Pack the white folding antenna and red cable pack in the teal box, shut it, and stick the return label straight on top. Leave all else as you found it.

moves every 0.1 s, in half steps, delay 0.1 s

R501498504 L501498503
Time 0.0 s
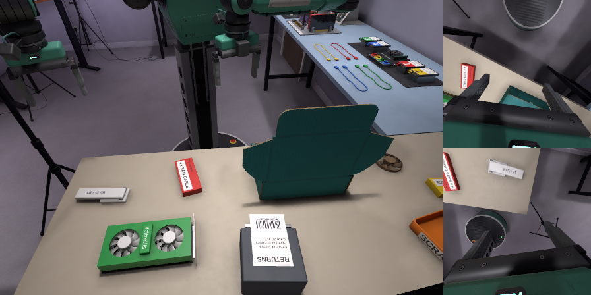C542 R393582384501600500408501461110e341498456 L507589418500600500592500539110e590540461

hold
B501501499
B502502498
B502503497
B503503496
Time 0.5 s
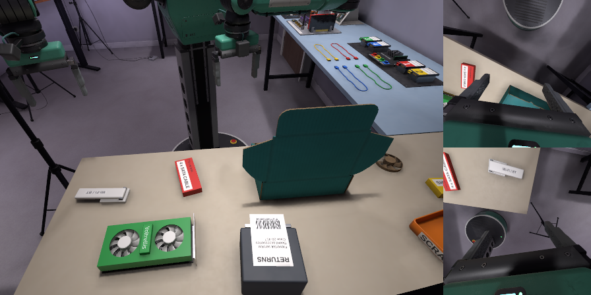C542 R393582384501600500408501461110e342498457 L507589417500600500592500538110e590540460

R501496503 B504504495
B505505495
B505505494
B506506493
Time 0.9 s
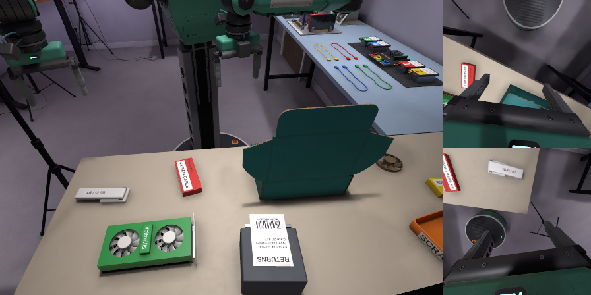C542 R393582384501600500407501462110e343498457 L508589416500600500593500537110e591540458

B506507493
B507507492
B507507492
B507507491
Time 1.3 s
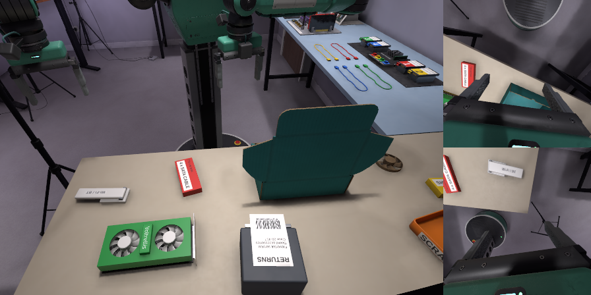C542 R393581384501600500407501464110e344498459 L509589414500600500594500535110e593540454

B507507491
B508508491
B508508492
B507507491
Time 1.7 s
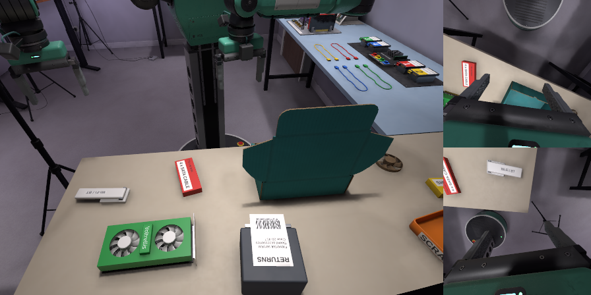C542 R393582385501600500406501467110e347498461 L510589411500600500595500532110e596540448

B507507492
B507507492
B506507492
B506506493
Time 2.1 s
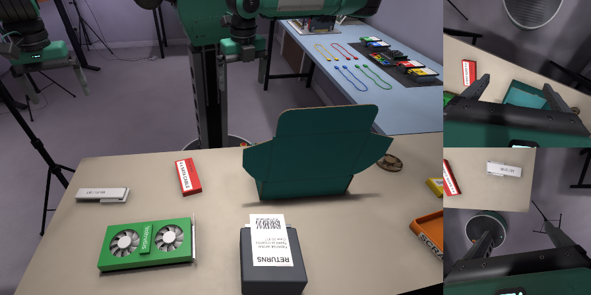C542 R393582385501600500405501470110e349498463 L511589408500600500596500530110e597540443

B505506494
B505505494
B504504495
B504503496
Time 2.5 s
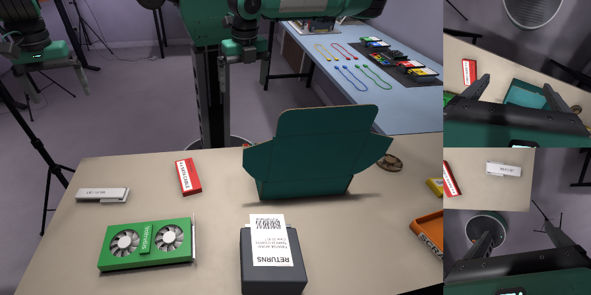C542 R394581386501600500404501471110e351498464 L511589407500600500596500528110e598540441

B503503497
hold
B501501499
hold
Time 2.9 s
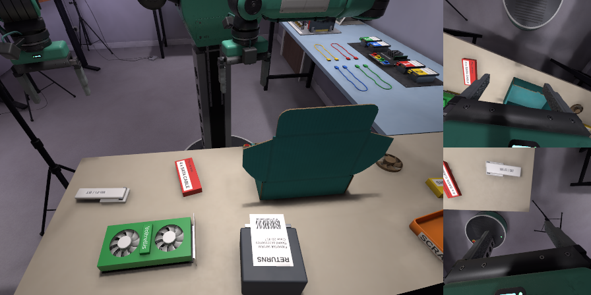C542 R394582386501600500404501472110e351498464 L512589406500600500596500527110e599540439

hold
hold
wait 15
L525494515500490500460
L549488525500478500460
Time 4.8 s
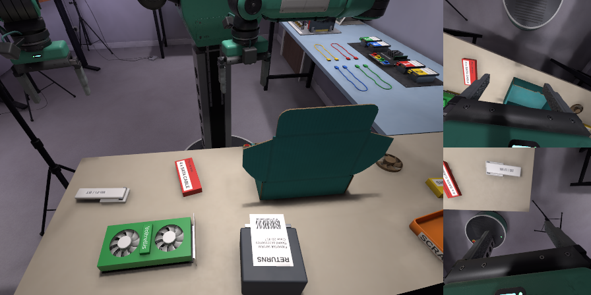C542 R394582386501600500404501472110e352498464 L512589406500600500596500527110e599540439

L574482538500466500460
L590480545500458500460
L597478550500454500466
L599478550500452500500
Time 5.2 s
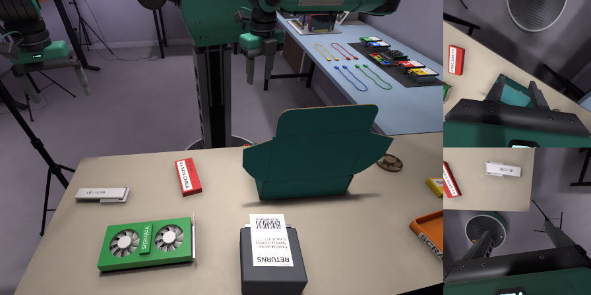C542 R394582386501600500404501472110e352498464 L526586412500600500587500549038e613539447

L597480550500452500500
L597482552500450500500
L598486554500448500500
L600490555502446501500
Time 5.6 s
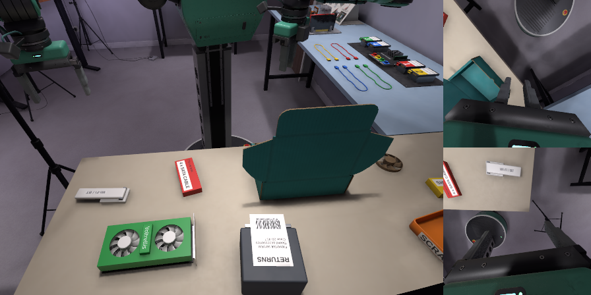C542 R394582386501600500404501472110e351498464 L547582423499600499564501577026e631538462

L602494560503440499500e572496605
L607500566501436498500e565496615
L604504567501434498500e560498624
L600508565500434500500
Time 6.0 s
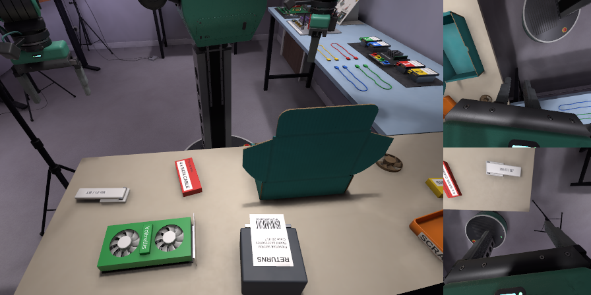C542 R394581386501600500404501472110e351498464 L572581437500600500519500598026e650537493

L585508556500442500500
L569508546500454500500
L549506531501468498500
L531502521501478498500
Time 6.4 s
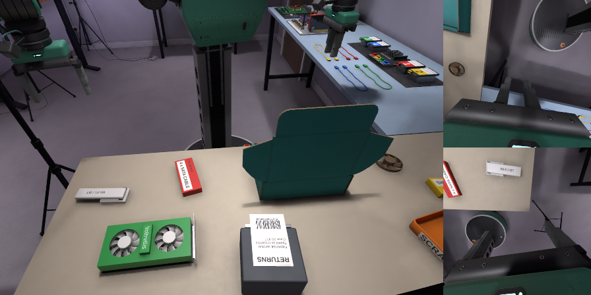C542 R394581386501600500404501472110e352498464 L589583448500600499479500598026e656539514

L515500511
L504500506500498500500
hold
hold
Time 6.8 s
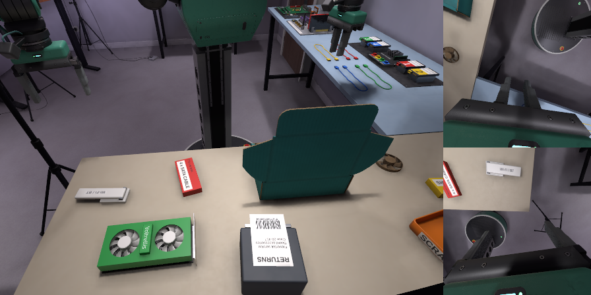C542 R394581386501600500404501472110e352498464 L592583450500600500472500596026e656539516

hold
hold
hold
L501498504
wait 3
B502503497
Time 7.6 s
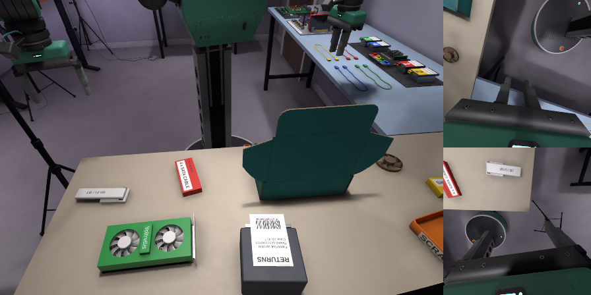C542 R394581386501600500404501472110e352498464 L592583450500600500472500596026e656539517

B507513490
B514526479
B521537469
B526545463
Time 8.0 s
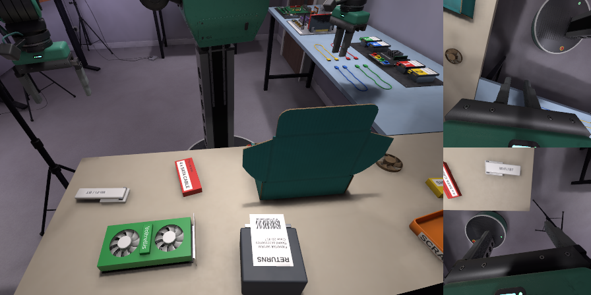C542 R394582387501600500403501475110e356498467 L594583445501600500475500597026e662539510

B528549460
B528549460
B526544463
B521536470
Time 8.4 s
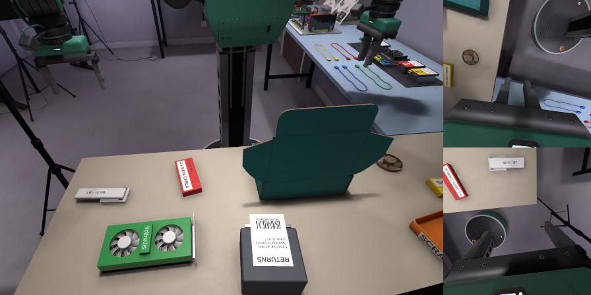C542 R403581394500600500401500486110e372498477 L608584428500600500487500599026e681539485

B515525479
L494494506 B507512490
hold
hold
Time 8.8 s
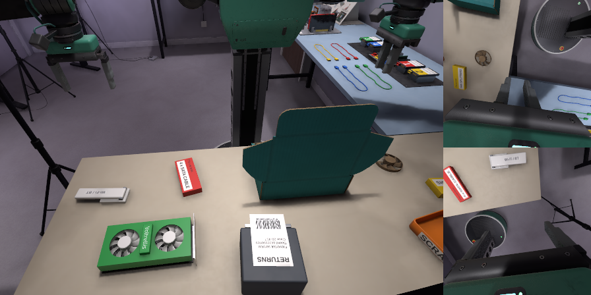C542 R408581396500600500400500493110e382498482 L615584417500600500493500600026e691539469

hold
hold
hold
hold
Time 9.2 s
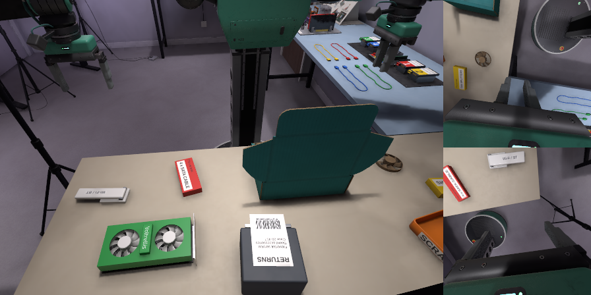C542 R406582397501600500400501493110e381498482 L613583417500600500493500600026e690539469

hold
hold
hold
hold
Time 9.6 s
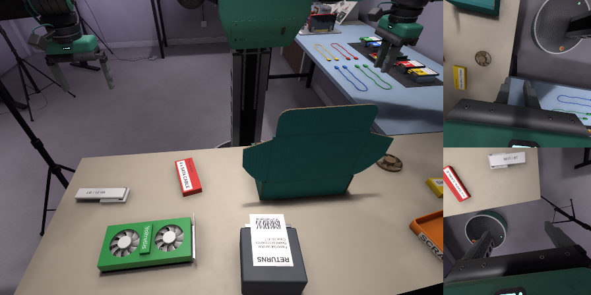C542 R406581397501600500400501493110e381498482 L613583417500600500493500600026e690539469

hold
R499500504500502500500
R496504507499504497500
R493506508499504496500e490518509
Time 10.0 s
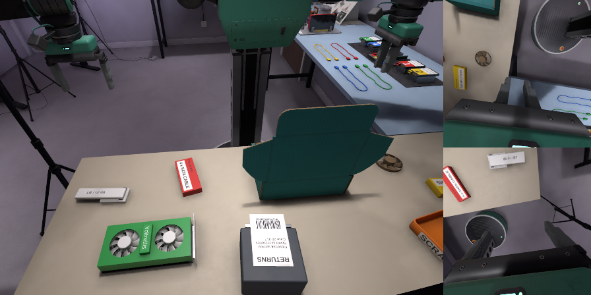C542 R406582397501600500400501494110e381499483 L613583417500600500493500600026e690539469

R490508509499504496500e486528510
R490514511499506496500e485532512
R492518512500508494500e485536514
R494522513501510492500e483544513
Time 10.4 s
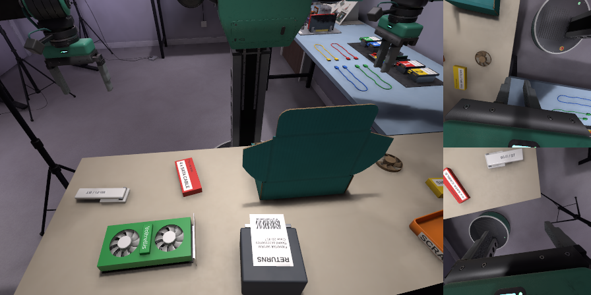C542 R404585399506600499400506499110e378505486 L613583417500600500493500600026e690539469

R496526511499510491500e482548515
R499530508499508491500e482556511
R506534506501506490500e481566506
R515538505502506488500e484574499
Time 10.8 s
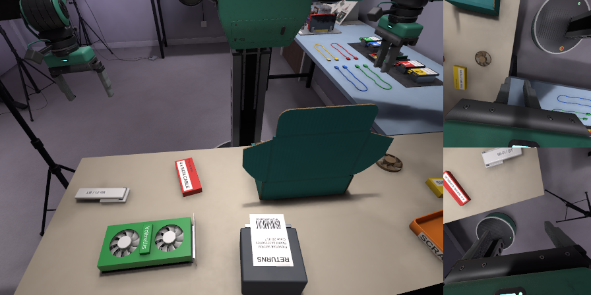C542 R403591400512599499401512504110e375513489 L613583417500600500493500600026e690539469

R523540499502506488500e486572497
R532540494502504488500e489574490
R542540489502500488500e492576480
R550540483502498488500e494578466
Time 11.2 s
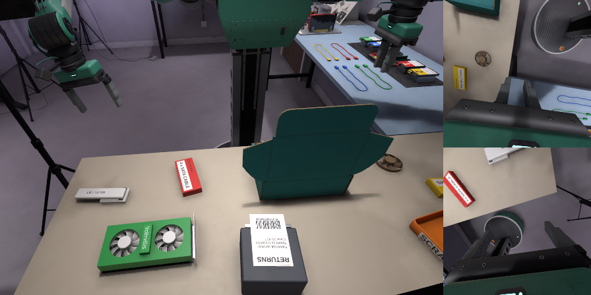C542 R409600399521598500403521508110e372528488 L613583417500600500493500600026e690539469

R558538479502496488500
R566532474501494490500e504572451
R573526472502490494500e509562442
R579518467501488496500e517554432
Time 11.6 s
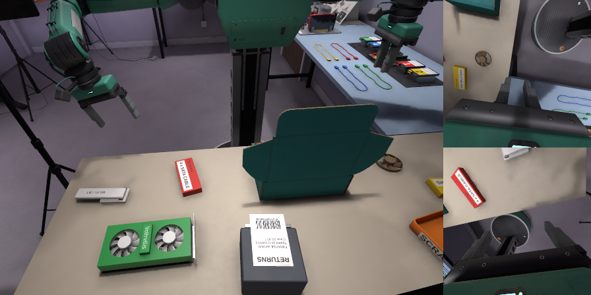C542 R424609392529596503404529503110e373546477 L613583417500600500493500600026e690539469

R582512464501488498500e521546425
R582508464500486500500e524534424
R577500465499486502500e526520424
R575494466498486506500e531514422
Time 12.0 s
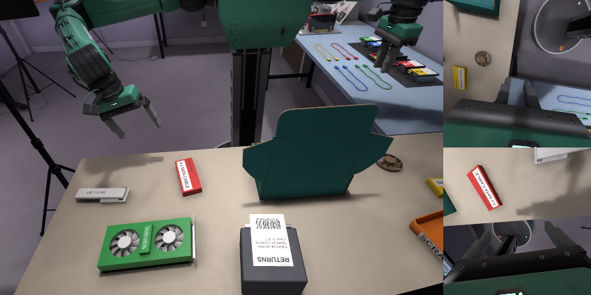C542 R439611385529596507405529495110e376553465 L613583417500600500493500600026e690539469

R570488467497484508500e533504422
R565486469497484509500e534496425
R559482469494486511500e534488431
R551480473494488513500e534482436
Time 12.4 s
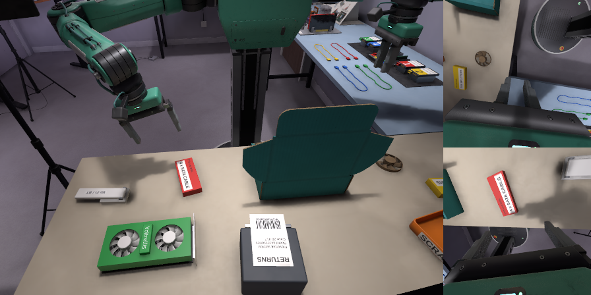C542 R454609378522597508404523484110e383554449 L613583417500600500493500600026e690539469

R546478475494488513500e536474438
R539478477494490513500e533472446
R532476479493492515500e531476453
R527478484496492513500e529476459
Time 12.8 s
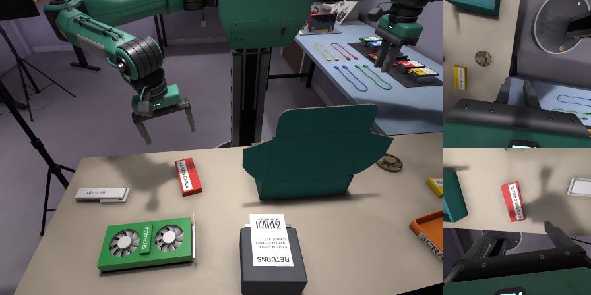C542 R463604372511599505404512475110e390548437 L613583417500600500493500600026e690539469

R522480484496492511500e524474466
R517482487495494509500e522478472
R513486492495496509500e515482480
R510488495496498507500e514486484
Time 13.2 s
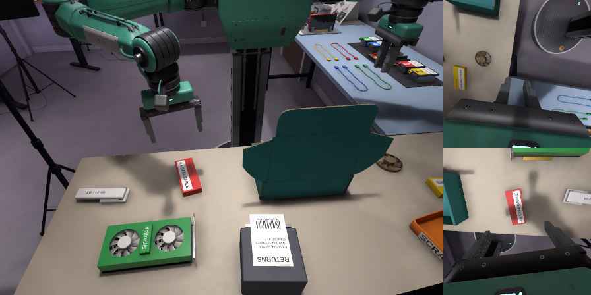C542 R468600368503600501405503470110e395543429 L613583417500600500493500600026e690539469

R505492497e510494489
R503494499499498502500e507496492
Re504498495
hold
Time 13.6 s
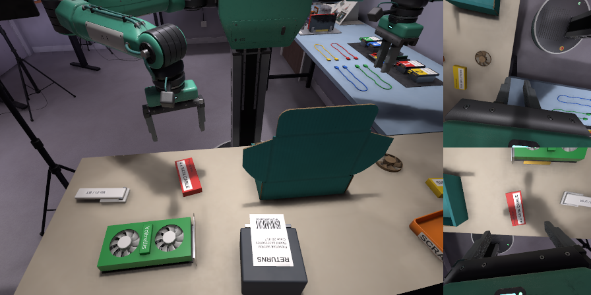C542 R469599367500600500405500469110e397541427 L613583417500600500493500600026e690539469

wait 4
R499498504
hold
hold
hold
R499502502 L499502502
R499514502e503516499 L499514502e499514497
